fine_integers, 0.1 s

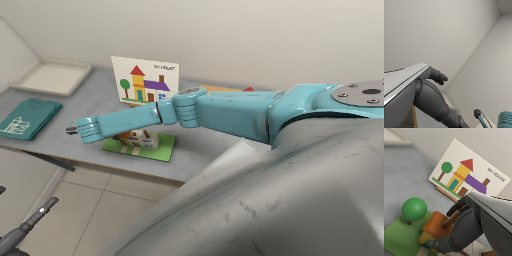R 535 -4 108, 13 12 -98, 65 -76 -1, 38, tips 15 10 124, 15 83 125, 7 44 73. L 366 232 277, 69 -73 -1, -71 -66 -25, 96, tips 15 12 123, 21 -106 124, 4 -106 125. Base. Head -38 58. Camera 99 -42 642, 42 -33 -85, -62 -79 0
53532,-444,10764,-28770,-10575,-2464,3822,1503,1016,12432,1518,8309,12534,667,4365,7324,36647,23154,27694,17103,-10144,18977,9600,1514,1192,12311,2123,-10561,12426,406,-10615,12531,0,0,0,-6643,10135

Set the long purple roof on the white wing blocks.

53470,-523,13264,-28774,-10570,-2464,3835,1498,1030,12434,1527,8363,12537,568,4359,7468,36646,23153,27695,17103,-10144,18977,9600,1513,1192,12311,2123,-10561,12426,406,-10614,12531,8,10,2,-6640,10133
